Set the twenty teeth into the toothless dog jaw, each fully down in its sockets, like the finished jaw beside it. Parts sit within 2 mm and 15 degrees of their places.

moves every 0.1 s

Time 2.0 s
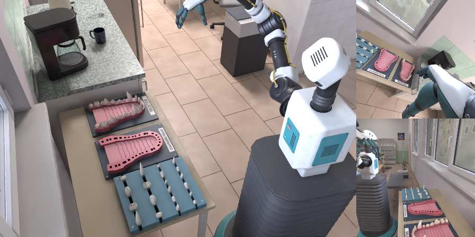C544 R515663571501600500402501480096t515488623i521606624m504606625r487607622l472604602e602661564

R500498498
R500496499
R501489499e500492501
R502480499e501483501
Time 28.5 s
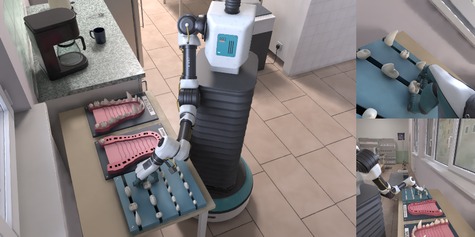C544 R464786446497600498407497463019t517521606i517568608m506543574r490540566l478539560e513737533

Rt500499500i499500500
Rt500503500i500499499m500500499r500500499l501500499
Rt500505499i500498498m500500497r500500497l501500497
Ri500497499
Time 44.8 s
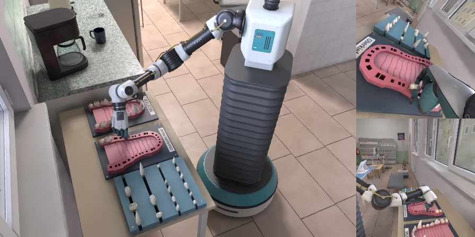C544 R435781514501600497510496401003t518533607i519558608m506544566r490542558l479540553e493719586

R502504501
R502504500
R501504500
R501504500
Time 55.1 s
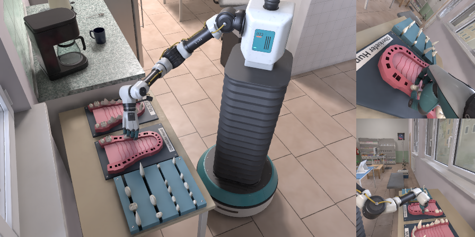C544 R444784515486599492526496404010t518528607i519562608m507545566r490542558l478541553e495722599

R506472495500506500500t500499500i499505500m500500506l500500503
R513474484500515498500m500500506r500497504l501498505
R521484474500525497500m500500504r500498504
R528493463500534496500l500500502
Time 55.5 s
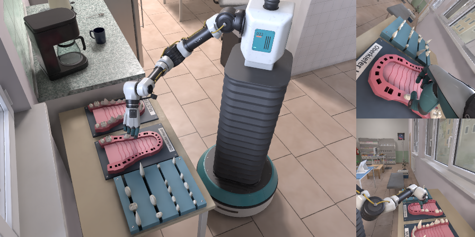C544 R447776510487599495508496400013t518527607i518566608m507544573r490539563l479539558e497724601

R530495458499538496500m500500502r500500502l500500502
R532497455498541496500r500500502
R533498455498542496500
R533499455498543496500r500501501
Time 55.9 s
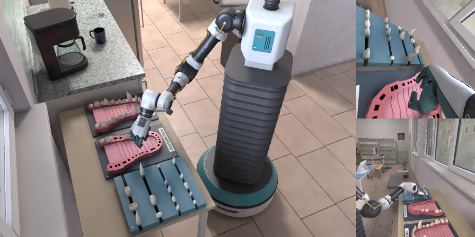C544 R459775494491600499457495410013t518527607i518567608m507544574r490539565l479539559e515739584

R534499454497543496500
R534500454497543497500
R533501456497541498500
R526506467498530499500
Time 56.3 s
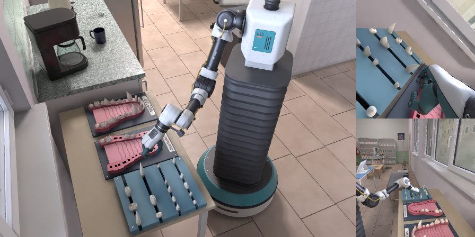C544 R471775476495600499415495447013t518527607i518567608m507544574r490540566l479539559e535740558

R518511478498518500500
R509511491499508500500
R505505496499504500500
hold
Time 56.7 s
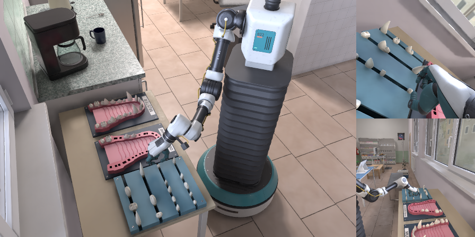C544 R475779470495600498407495463013t518527607i518567608m507544574r490540566l479539559e540738550

hold
hold
hold
hold
R501507501t500502500i500499500
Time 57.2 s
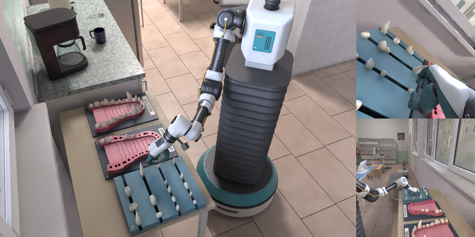C544 R476779470495600498407495463013t518527607i518567608m507544574r490540566l479539559e540738550

R501515501t500503499i500497499m500500499r500500499l500500499
R501518501t500503500m500499500r500500501l500499500
R501513500t500502499m500500499r499500500
R501507500t500503500i501496500m499500500r500500501l500500501
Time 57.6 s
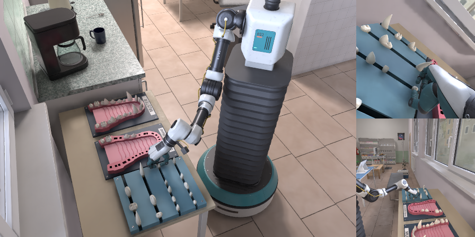C544 R476786470495600498407495463008t518530606i518564607m507544574r490540566l478539560e540738550

R501503501t500503500i501496500
Ri501496500m500500501
R501500501t500499500i500495500
Rt500497500
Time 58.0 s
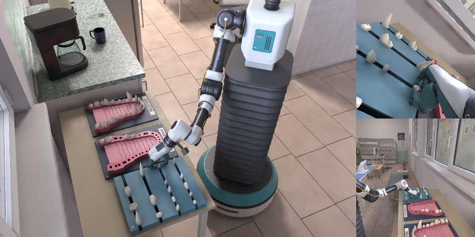C544 R476787470495600498407495463004t518532606i519558608m506544574r490540566l478539560e540738550

Ri500495500
Rt500501500i500500499l501500499
Rt500505499i500499499m500500497r500500498l501500498
Rr500500497l501500497
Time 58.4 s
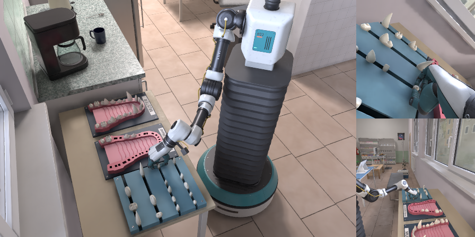C544 R476787470495600498407495463003t518533606i518557607m506544573r490540565l479539559e540738550

R502498500i500497499m500500497
R501495500m500500497r500500497l500500497
R501491500m500500497r500500497
R500480501500499500500i501496498m500500497l500500498
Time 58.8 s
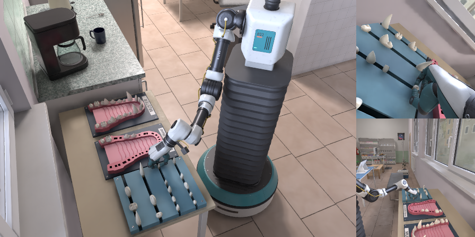C544 R476785470495600498407495463002t518534606i518557608m507544569r491540561l479539555e540738550

R499471504500496500500m500500497r500501497l500501498
R492471516500484500500
R486479530500471500500
R480488540500462500500m500501499r499501499l500501499
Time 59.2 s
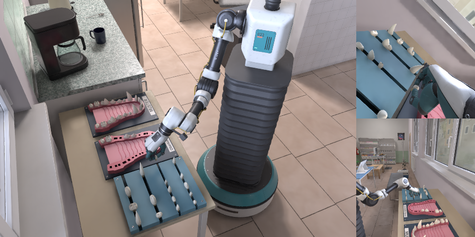C544 R472776477496600497419495441002t518534606i519557608m507544566r491541559l479540554e536741558

R479493541500460500500
R478497541500460500500
R479498540500460500500
R481498539500462500500
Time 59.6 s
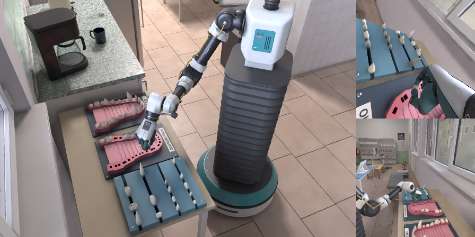C544 R464776493498600496460495408002t518534606i519558608m507545566r490542558l478541553e517740582

R481498538500462500500
R480498538500463500500
R479498537500464500500
R480499537500466499500
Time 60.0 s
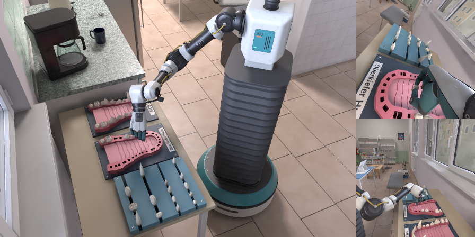C544 R457776507500600495508495400002t518534606i519558608m507545566r490542558l478541553e499727598

R481500534500468499500
R485504527500476499500
R489508520500485500500
R495508511500493500500
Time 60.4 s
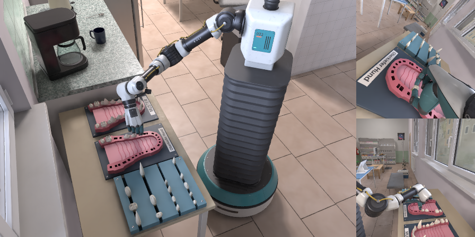C544 R451778517502600495536495407002t518534606i519557608m507545566r490542558l478541553e493719598

R498504506500497500500
hold
R501499501
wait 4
R502499501
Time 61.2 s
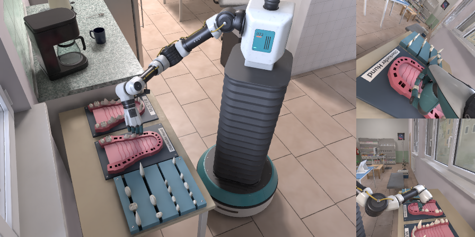C544 R451779518502600495538495407002t518534606i519557608m507545566r490542558l478541553e492719598

R502501501500499499500
R502503501
R502504500
R501505500
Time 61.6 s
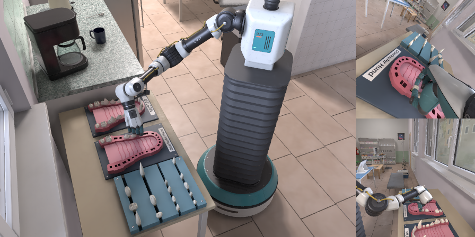C544 R451781518503600495538494408002t518534606i519557608m507545566r490542558l478541553e493720597

R501505501
R501505501
R501504501
R501505500
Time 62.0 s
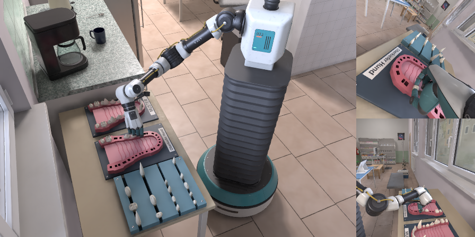C544 R451783518503600495538494408002t518534606i519558608m507545566r490542558l478541553e494721596

R501505500
R502504500
R501502500
hold
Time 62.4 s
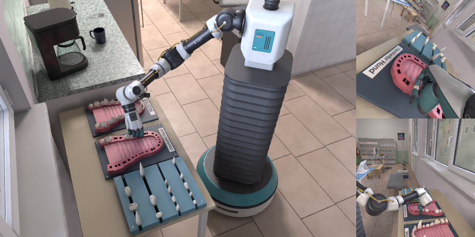C544 R451785518503600495538494408002t518534606i519558608m507545566r490542558l478541553e494721595

hold
R501499500i500497499
R501498500t500501500i500499500
Rt500499500i500501500
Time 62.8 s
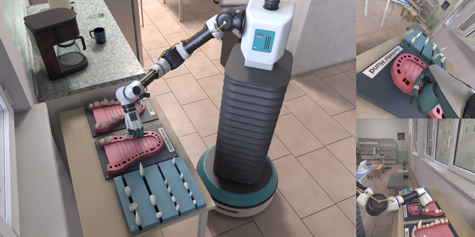C544 R451785518503600495538494408003t518534606i518558608m507545566r490542558l478541553e494721594

R501497500t500497500i500503500
R502495500t500495501i500504499
R502491500i500503500
R502481499500502500500t500499500i500503500m500499503r500500502l500499502
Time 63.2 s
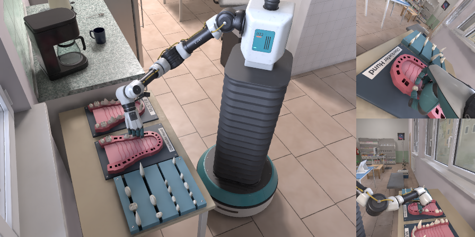C544 R451783518503600495538494408009t518529607i518562608m507545566r490542559l478541553e494721595

R504472494500505500500t500498499i499505500m500499505r500499505l501498503
R512473479501514499500m500500506l500499502
R521482462501525497500m500500505r500499505l500500502
R528491449500534496500r500500502l500500502
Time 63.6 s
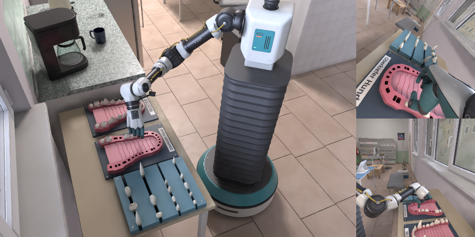C544 R456775508504600496516495401013t518527606i517566608m507544573r490540565l478540556e495722597

R529495443500538496500r500500502
R530497441499539496500m500500501l500500502
R530497440499539496500
R531498440499540496500
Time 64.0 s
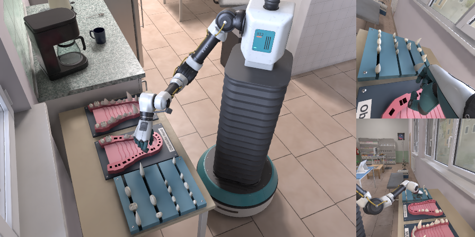C544 R466775486507599492465495406013t518527606i517567608m507544574r490540566l478540558e511736582

R531499441499541497500l501500501
R532499441498541497500
R532499441497540498500
R531500442497539498500
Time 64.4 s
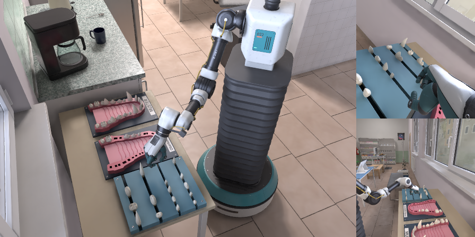C544 R477775462506599485422495438013t518527606i517567608m507544574r490540566l479540559e533739556

R530502447498535498500
R523507460498524499500
R515511476499513500500
R507510489499506501500
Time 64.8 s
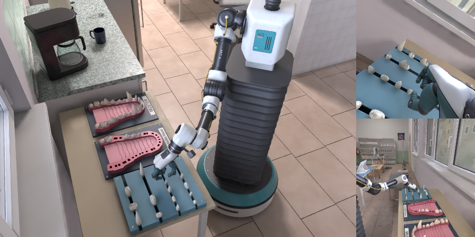C544 R484778448502598483407496463013t518527606i517567608m507544574r490540566l479540559e542729539

R504505496
hold
hold
hold
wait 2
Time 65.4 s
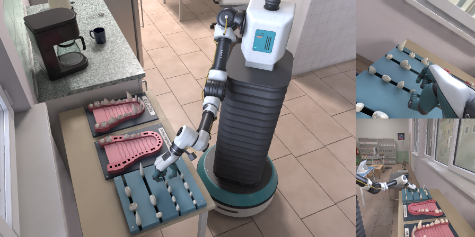C544 R485779447501598482407495464013t518527606i517567608m507544574r490540566l479540559e543728537

R501507501t499501500i500499499
R501515501t500503500i501497499m500500498r500500498l500500498
R501518501t500501500i500499500m499500500r500500501l500499500
R501513500500500500500t500502500i500498500m500500498r500500499l500500499
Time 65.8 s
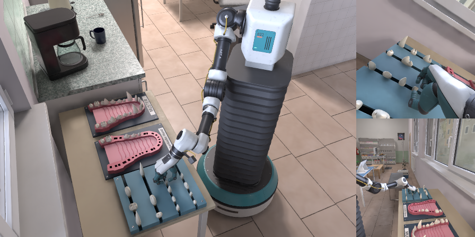C544 R485785447501598482407495464010t518529606i518565607m506544573r490540566l479539559e543728537

R501506500t500503501i500496501m500500501r500500501l500500501
R501502501t500504501
Ri500496500
R501499501t500503500i501495500
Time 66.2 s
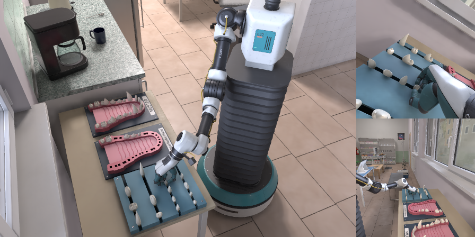C544 R485787448502598482407495464004t518533607i518560608m506544574r490540566l478539559e542727536

Ri501495500
Rt500497499i501495500
Rt500500499i500499499
Rt500503498i500498498m500500497r500500497l501500498
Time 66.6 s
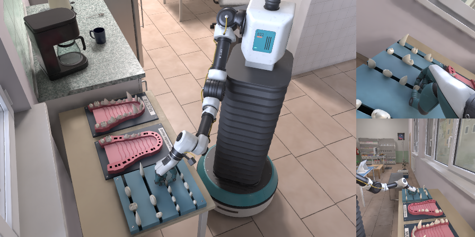C544 R485787447502598482407495464004t518532606i519557608m506544574r490540566l478539559e542727536

Ri500499498
Rt500504499i500497499m500500497r500500497l501500497
R501495501m500500497r500500497
R501491501m500500497r500500497l500500498
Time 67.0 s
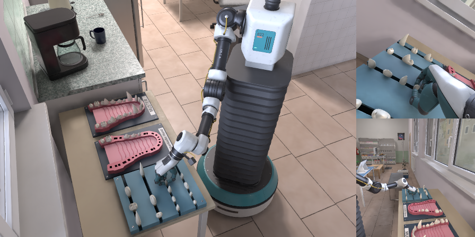C544 R485786448502598482407495464002t517534606i518557608m506544569r490540562l479539556e542727536

R501479501m500500497r500500497l500500498
R501470505
R497471520500499500500m500500497r500501498l500501498
R495480539500498500500
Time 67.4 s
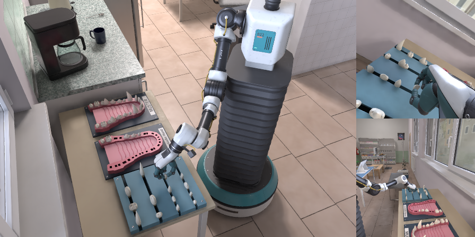C544 R484777452502598482407495463002t517534606i518557608m507544566r490540559l479540553e543730540

R491488554500497500500
R491493562500497500500r500502499
R489497565500497500500
R489499566501497500500
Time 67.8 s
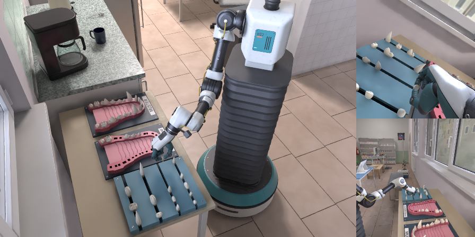C544 R480775475502598482409495460002t517534606i518557608m507544565r490542558l478540553e542743560

R489498566501496500500
R489498567500496500500
R489499565500497500500
R490500563500497500500
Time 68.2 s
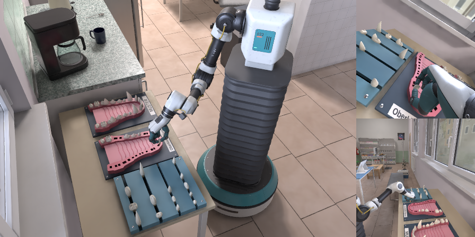C544 R476775501503598482411495456002t517534606i518557608m507544565r490542558l478540553e534748587

R493503551t501502499m500500501
R496507535500498500500i501498499r500499501l500500501
R498508519m500500502r500499502
R499506508i500498499
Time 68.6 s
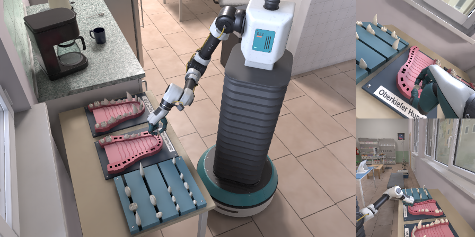C544 R474778514504598482412495454002t518534606i519558608m507544567r490541559l478540554e526744607

R500502502l501500501
R500500500501500500500
hold
hold
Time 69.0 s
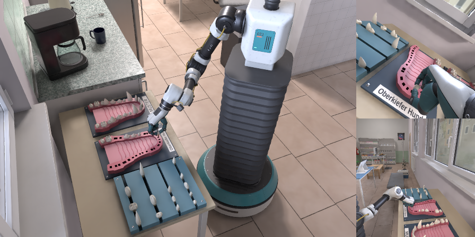C544 R474779514504598483412495453002t518534606i518558608m507544567r490541560l479540554e526744608

R501499500
hold
hold
hold
hold
R501499499
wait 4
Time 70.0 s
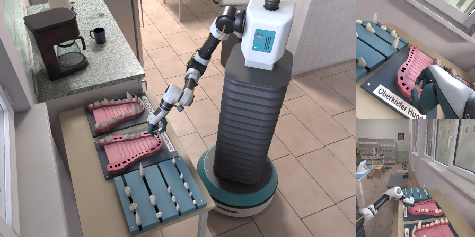C544 R474779514504598483412495454002t518534606i518558608m507544567r490541560l479540554e526744608

R500500499498498501500
R500501500497497502500
R500503500
R500504500
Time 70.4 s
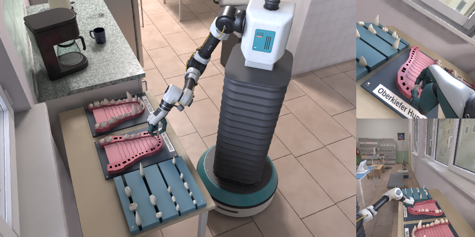C544 R474780514503598480413492451002t518534606i518558608m507544567r490541560l479540554e526743609

R501505499
R501506500
R501506500
R501505500
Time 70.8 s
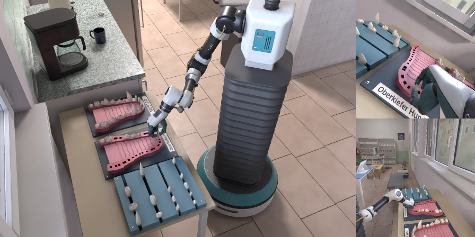C544 R474782514502598480413492451002t518533606i518558608m507544567r490541560l479540554e527744609

R501505499
R501505499
R501505500
R500504500
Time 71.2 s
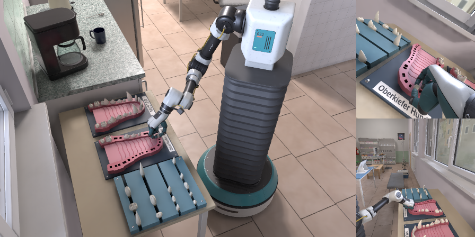C544 R474785514503598480413492451002t518533606i518558608m507544567r490541560l479540554e528745609

hold
Rt500501499i501497498m500500501
hold
hold
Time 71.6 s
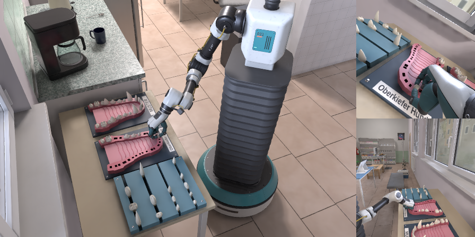C544 R474785514503598480413492451002t518534606i519557607m507544568r490541560l479540554e528745609

R501499499t500501500i500499499
Rt500500501i499500500m500500499
R500498499t500498500i499502500
Rt500495500i500504500
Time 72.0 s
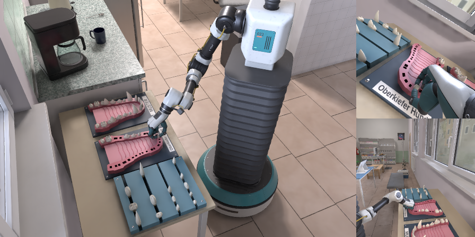C544 R474785514503598480413492451004t518532606i518559608m507544567r490541560l479540554e528745609

R501496499
R501492499t500499500i500504500m500500501r500500501l500500501
R501482499m500500503r500500502l500500502
R501474500m500500505
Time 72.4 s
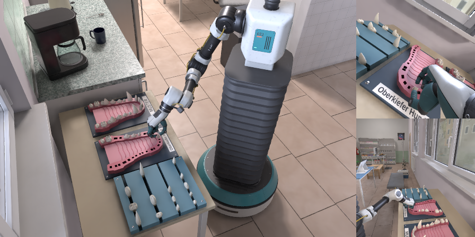C544 R474781514502598480413492451009t518530606i518564608m507544569r490541561l479540556e527744609

R501466500t499500500m500500505r500500502l500500502
R501466500500500500500t499500500r500500502
R501475500m500500502l500500502
Rr499500502
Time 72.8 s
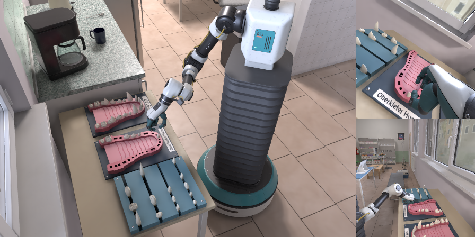C544 R474771514502598480413492451009t517530606i518564608m507544573r490541564l478540558e521741610

hold
R501499499l500499501
Rr500499501
Rt500500501i499501502
Rt501494508i498509511
Rt502481517i497525517
